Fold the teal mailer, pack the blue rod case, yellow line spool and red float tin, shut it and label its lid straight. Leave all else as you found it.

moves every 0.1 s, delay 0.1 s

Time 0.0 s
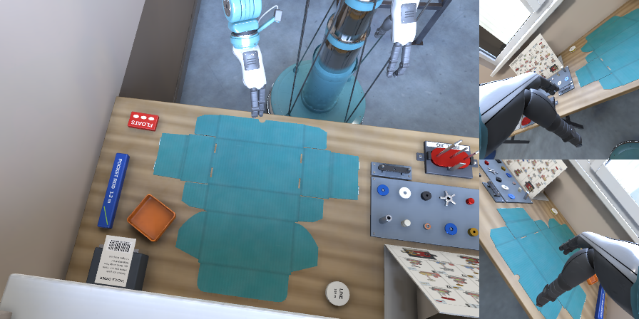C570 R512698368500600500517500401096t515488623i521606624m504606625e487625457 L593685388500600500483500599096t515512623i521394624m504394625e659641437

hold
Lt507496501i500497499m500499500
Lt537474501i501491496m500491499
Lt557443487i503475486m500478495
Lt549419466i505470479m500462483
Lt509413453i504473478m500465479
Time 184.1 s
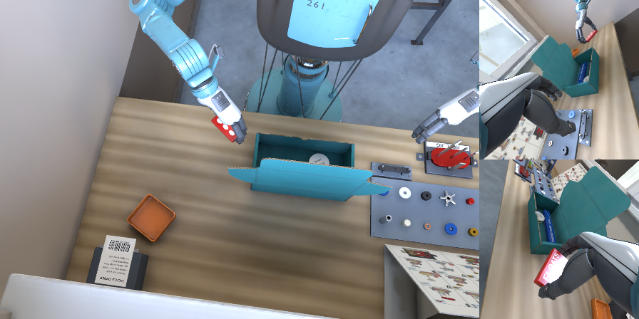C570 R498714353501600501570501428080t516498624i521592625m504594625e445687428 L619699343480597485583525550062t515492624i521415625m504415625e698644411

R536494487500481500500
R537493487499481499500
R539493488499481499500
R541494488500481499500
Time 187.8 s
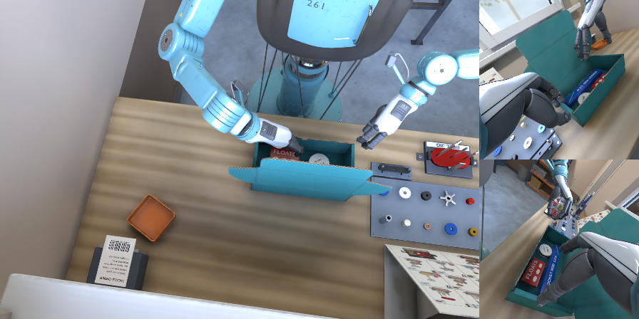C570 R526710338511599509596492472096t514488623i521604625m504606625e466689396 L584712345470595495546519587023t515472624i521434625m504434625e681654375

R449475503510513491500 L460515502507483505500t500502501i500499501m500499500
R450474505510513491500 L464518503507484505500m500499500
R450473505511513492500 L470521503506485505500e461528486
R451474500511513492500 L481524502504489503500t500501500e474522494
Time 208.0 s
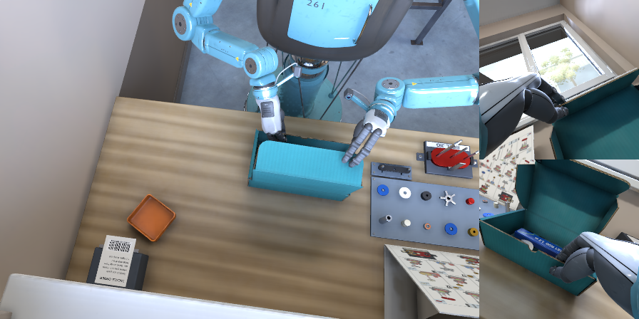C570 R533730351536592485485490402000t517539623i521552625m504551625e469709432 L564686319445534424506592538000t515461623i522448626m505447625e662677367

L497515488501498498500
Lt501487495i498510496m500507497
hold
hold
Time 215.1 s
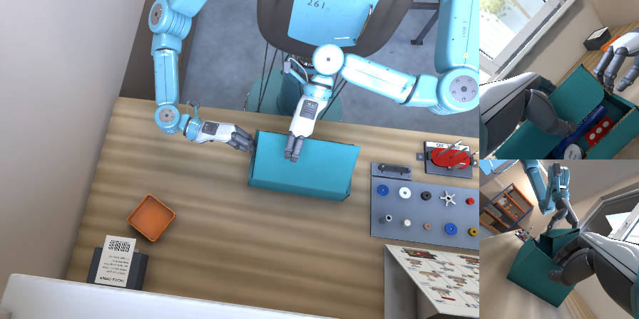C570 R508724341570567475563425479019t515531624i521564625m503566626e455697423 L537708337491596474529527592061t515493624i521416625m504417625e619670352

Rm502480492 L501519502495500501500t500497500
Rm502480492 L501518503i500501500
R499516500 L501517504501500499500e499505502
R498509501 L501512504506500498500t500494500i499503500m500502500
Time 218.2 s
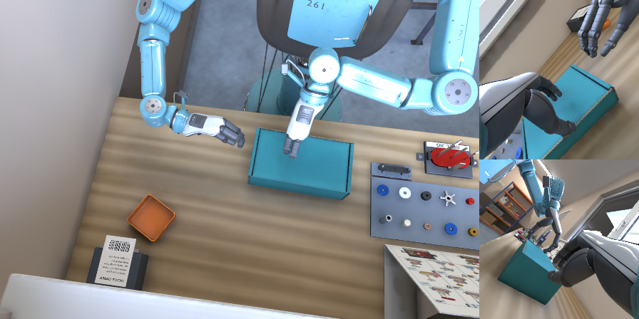C570 R501716342568569476566428477018t515530624i521563625m504563625e448691426 L538716344500600501530499595062t515492624i521415625m504415625e618674353

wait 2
R487499500499507499500t500498500i500503500m500503500 L503491497499502501500t500496500i500504500m500504500
R475498500498514499500 L509483494499504502500t500494500i500505500m500505500
R467498501497518499500 L519478486499508504500i500505500m500505500
R466498500497518499500 L530479479499512505500t500495500i500505500m500505500e551484496
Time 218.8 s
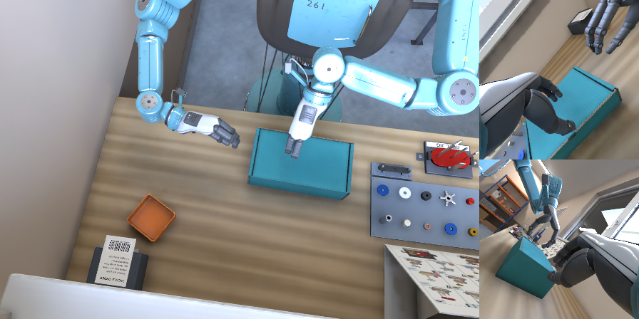C570 R495716342566569469562427472022t515528624i521566625m504565625e447691430 L540712342499600500533501595056t515489624i521418625m504418625e620672352

R465497500497518498500 L536479474499514506500t500496500i500505500m500505500e560482501
R465497499497518498500 L537479474499514507500t500496500i500505500m500505500e560483507
R465498500497518499500e505506523 L536479474499514507500t500496500i500505500m500505500
R465498499497518499500 L536480473499514506500t500496500i500505500m500505500
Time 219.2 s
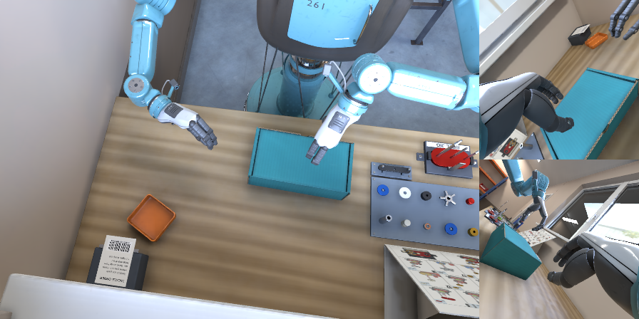C570 R482715341558566452553425461023t515528624i521566625m504566625e445690441 L551705334492600499547505588046t515484624i521423625m504424625e643666353

R466498499497518499500e512511519 L536480473498515506500t500496500i500505500m500505500
R466498499496518498500e512511517 L533482476498514506500t500496500i500505500m500505500
R468498500496518498500e511510516 L521489485499509504500t500496500i500505500m500505500
R471498499497517499500e509508513 L507496494t500496500i500505500m500505500
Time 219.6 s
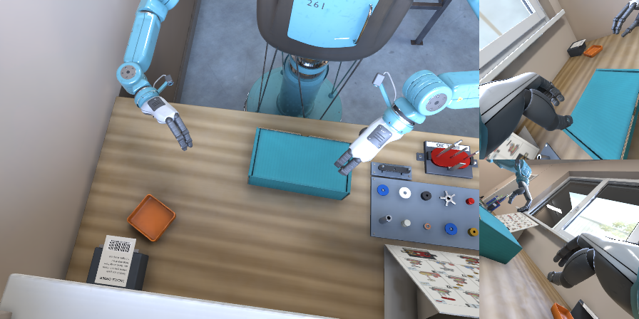C570 R465713340543562434539421452023t515528624i521566625m504566625e449694450 L567695322482598499565513575033t516479624i521431625m504431625e663659360

R482499499499511500500 Lt500496500i500505500m500505500
Lt499496500i500505500m500505500
R500500500 Lt499496500i500505500m500506500
Lt500495500i500505500m500506500
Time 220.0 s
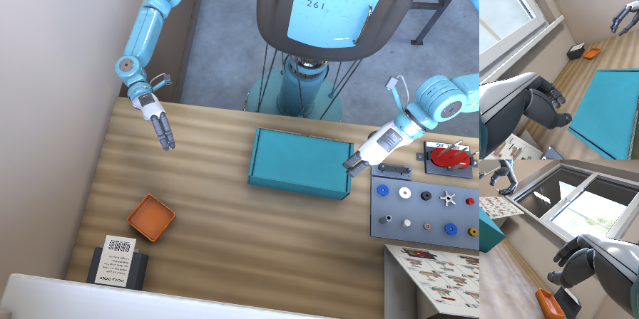C570 R457713340532560426530420448023t515528624i521566625m504566625e451696453 L569694321480598500567514573022t515474624i521437625m504437626e665658361

L500500500t500495500i500505500m500506500
Lt500495500i500505500m500506500 B501500503
Lt500495500i500505500m500506500 B505502515
Lt500495500i500506500m500505500 B511505532
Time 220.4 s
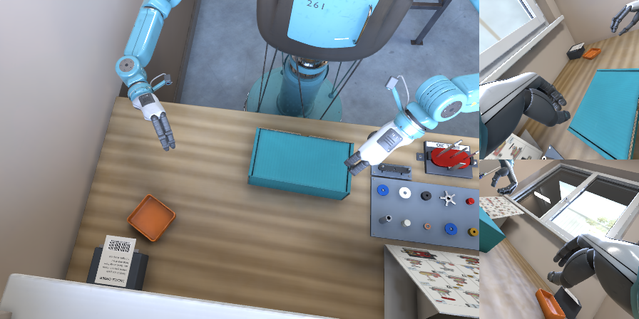C570 R457713339532560427530420448023t515528624i521566625m504566625e451696453 L569694321480598500567514573010t515469624i521443626m504444626e665658361

Lt500495500i500505500 B517508548
Lt500495500 B521509558
Lt500495500 B521509559
Lt500495500 B518508551
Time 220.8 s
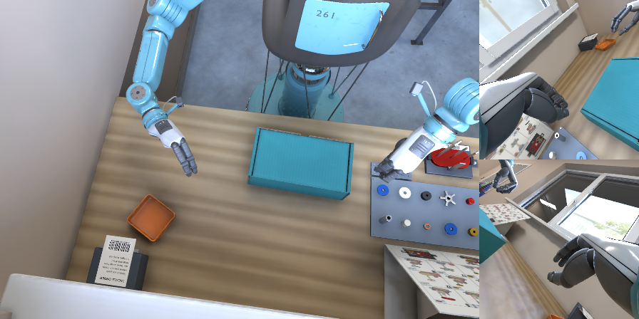C570 R475713319542560431537420452023t515528624i521566625m504566625e454696431 L588694315481598497557514581000t515463625i521449626m504449626e678658367

Lt500497499i500503499m500501499 B513506537
Lt501492497i499506497m500503498 B506503519
Lt501488495i499509496m500504497
Lt501494498i500504498m500501499
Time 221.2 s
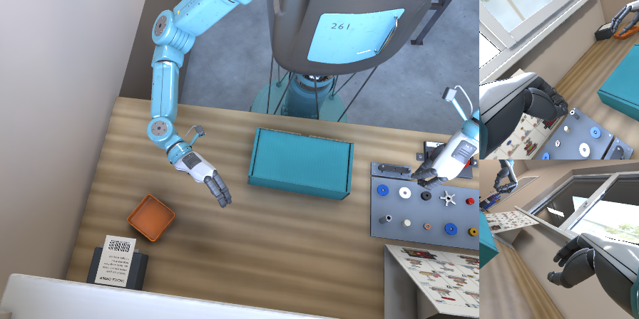C570 R493713302549560437542420457023t515528624i521566625m504566625e459696412 L606694312481598495547514587000t515459624i521450625m504450625e688658375

Lt501498499i500503499m500500501
Li500502499
Lt500498499
hold
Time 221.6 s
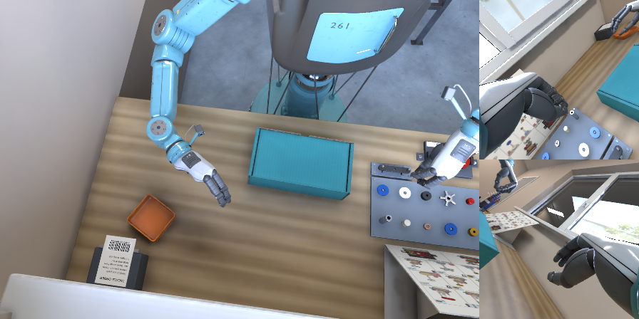C570 R492713303549560437542420457023t515528624i521566625m504566625e459696412 L605694313481598495547514587000t515459624i521449625m504451625e688658375

Lm500500499
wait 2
R485503498499507499500
R469506495498514498500
R459508494497517498500 Li499503499
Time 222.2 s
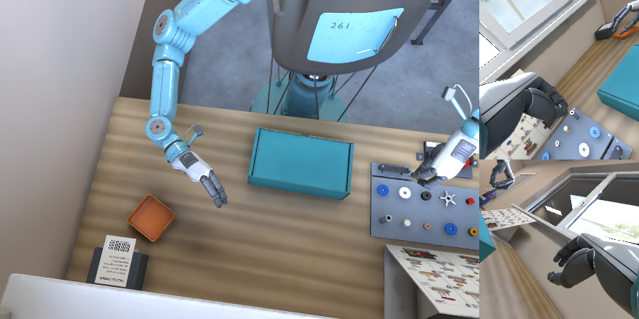C570 R488714302546559433538419455023t515528624i521566625m504566625e459696413 L605694313481598495547514587000t515459624i521449625m504451624e688658375

R456507493497517498500
R455508493497517499500
R455508493497517499500
R456508492497517498500
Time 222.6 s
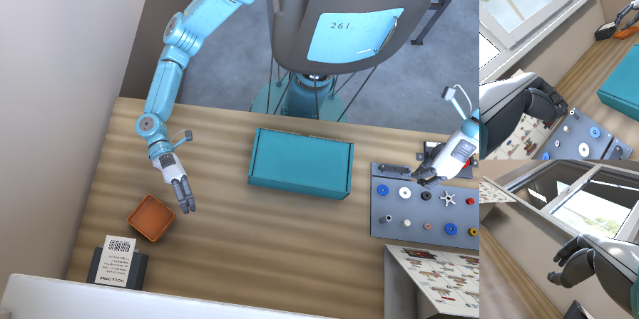C570 R469717299529555422525416451023t515528624i521566625m504566625e465701415 L605694313481598495547514587000t515459624i521449625m504451624e688658375

R456508492497517498500
R455508492497518498500
R455508492497518498500
R456508492498518498500
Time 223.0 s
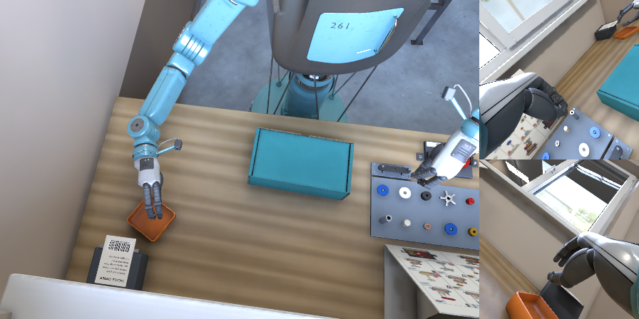C570 R452719296513551415512414450023t515528624i521566625m504566625e471706411 L605694313481598495547514587000t515459624i521449625m504451624e688658375

R458508490498517498500
R465508484498515499500e507500471
R474508479498512499500e505497467
R486505485499507500500
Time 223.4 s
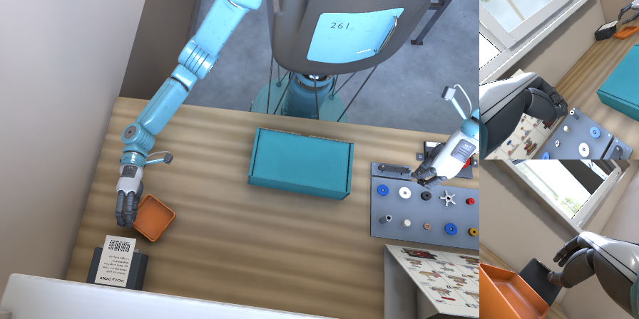C570 R434723291494548412497412452023t515528624i521566625m504566625e475707401 L605694313481598495547514587000t515459624i521449625m504451624e688658375

R495502494
hold
hold
hold
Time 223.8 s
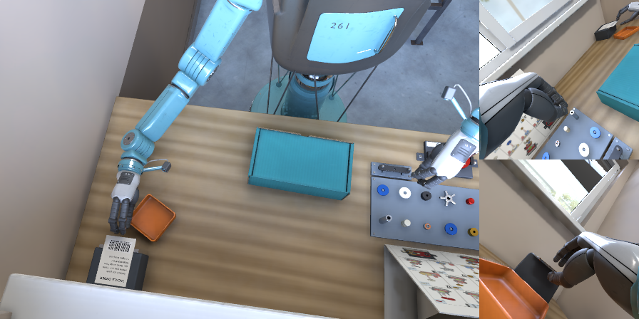C570 R431724287489547412495412454023t515528624i521566625m504566625e476706395 L605694313481598495547514587000t515459624i521449625m504451624e688658375

R499500493
R498500486
R498500482
R498500483
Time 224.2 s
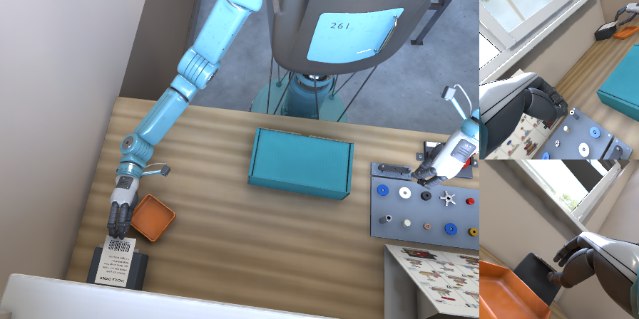C570 R430724283489547412494412454023t515528624i521566625m504566625e476705392 L605694313481598495547514587000t515459624i521449625m504451624e688658375

R498500490
hold
R500500500
hold
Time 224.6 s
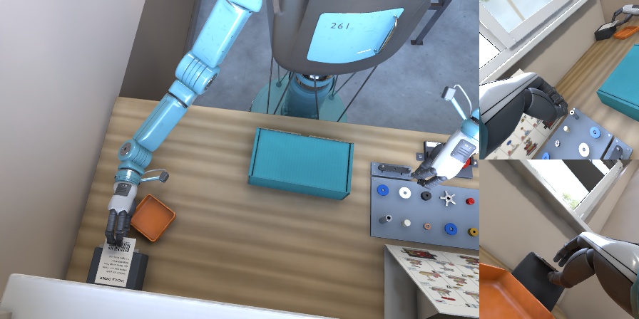C570 R429724280489547412495412453023t515528624i521566625m504566625e475702386 L605694313481598495547514587000t515459624i521449625m504451624e688658375

hold
Rt500505500i500495500m500495500
hold
Ri500495500m500495500
Rt500503500i500495500m500495500
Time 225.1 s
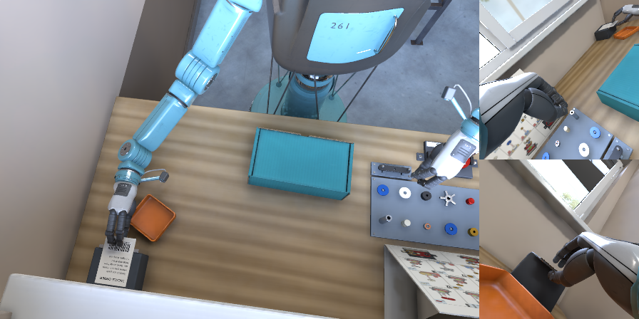C570 R430724280489547412495412453016t515531624i521563625m504562625e475702386 L605694313481598495547514587000t515459624i521449625m504451624e688658375

Rt500503500i500495500m500495500
Rt500503500i500495500m500495500
Rt500503500i500495500m500495500
Rt500504500i500495500m500495500
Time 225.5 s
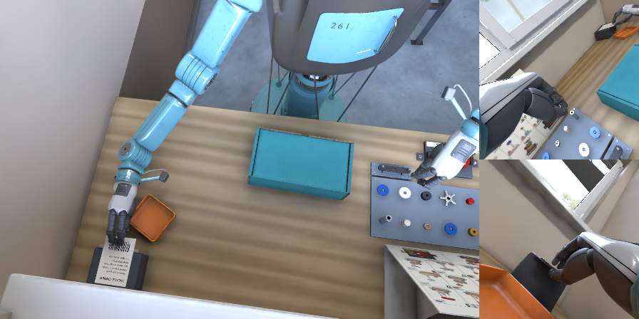C570 R430724280489547412495412453007t515535624i521557625m504556625e475702386 L605694313481598495547514587000t515459624i521449625m504451624e688658375

Rt500504500i500495500m500495500
Rt500502500m500499500
Rt500505498i500496498m500498498
Rt501511496i500493497m501497498
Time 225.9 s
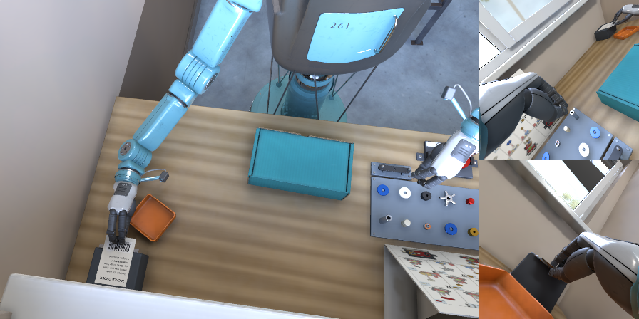C570 R430724280489547412495412454001t515536625i521553626m504553626e475702386 L605694313481598495547514587000t515459624i521449625m504451624e688658375

Rt502515494i499491495m501495497
hold
Ri499490495m500494497
Ri500490496 Li500502499
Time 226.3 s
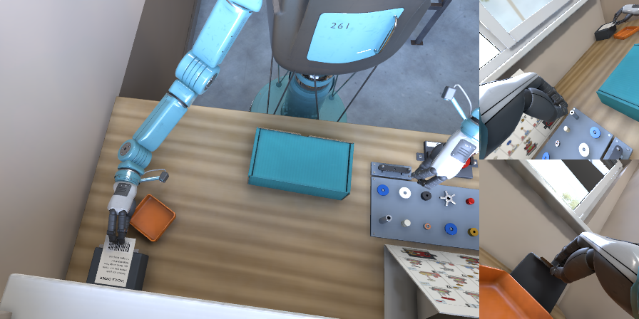C570 R429724280489547412495412454000t515539623i521552625m505553625e475702386 L605694313481598495547514587000t515459624i521449625m504451624e688658375

R501500504t501512496
R502499510
R503497516
R503495519
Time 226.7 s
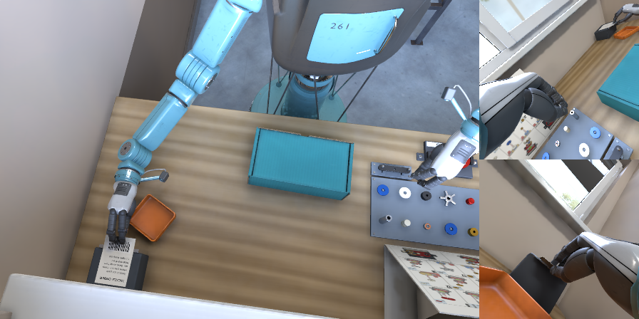C570 R430723280489547412495412454000t516540623i522552625m504553625e475703388 L605694312481598495547513587000t515459624i521449625m504451624e688658375

R502494517
R501495515
R501492515
R501485513
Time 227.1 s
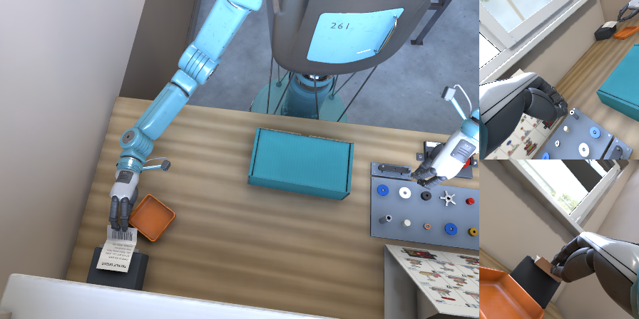C570 R431721288489547413495412453000t515541623i522551625m504552625e476707397 L605694313481598495547514587000t515459624i521449625m504451624e688658375

R501476510e489497522
R501467506e483492522
R501460505e479488521 Li500503499
R501458503e477485518
